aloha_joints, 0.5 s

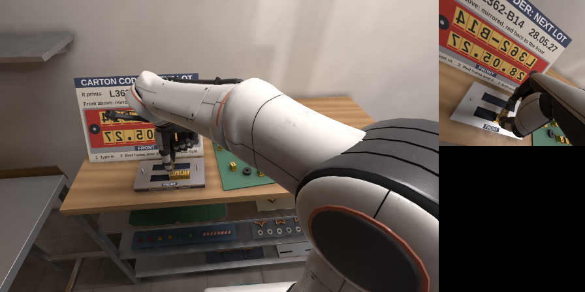R joints -36 1 108 -41 65 39, 506 266 88, -19 2 -98, 97 -18 -19, 10, tips 30 36 178, 30 72 175, 9 62 105, -14 57 94, -31 56 87. Torso joints 381. Base. Camera 23 152 593, 73 -5 -68, -7 -100 0
[-0.627, 0.014, 1.883, -0.714, 1.128, 0.689, 0.07, 0.030, 0.036, 0.178, 0.030, 0.072, 0.175, 0.009, 0.062, 0.105, -0.014, 0.057, 0.094, -0.031, 0.056, 0.087, 0.381, 0.000, 0.000, 0.000]

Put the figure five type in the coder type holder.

[-0.632, 0.024, 1.880, -0.613, 1.045, 0.507, 0.00, 0.030, 0.049, 0.175, 0.029, 0.062, 0.170, 0.009, 0.061, 0.106, -0.014, 0.057, 0.094, -0.031, 0.055, 0.087, 0.381, 0.000, 0.000, 0.000]
